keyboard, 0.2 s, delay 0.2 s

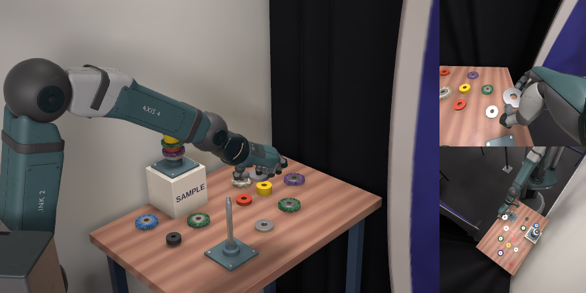R 49 673 1157, -6 89 45, 99 -1 14, 26, tips 17 19 107, 16 76 108, 6 45 63. Base. Camera 847, -3 46 89, 100 6 0

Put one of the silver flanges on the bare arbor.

> a22 f6 s15 x15
